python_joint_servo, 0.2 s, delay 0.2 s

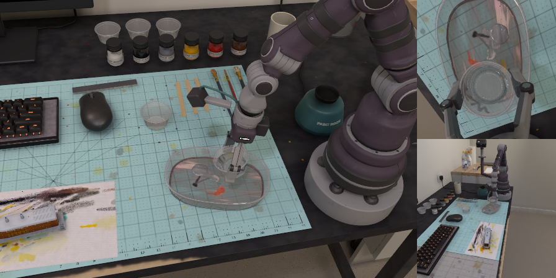R joints -42 26 -11 128 -5 18 1, 195 131 68, 12 8 -99, 56 -83 0, 55. Camera -1 585 653, 32 -60 -74, -84 -53 7
arm.servo_j([-0.737, 0.448, -0.186, 2.232, -0.090, 0.321, 0.017])
arm.gripper.move(0.055)

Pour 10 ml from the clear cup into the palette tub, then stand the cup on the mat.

arm.servo_j([-0.737, 0.448, -0.186, 2.232, -0.090, 0.322, 0.016])
arm.gripper.move(0.053)
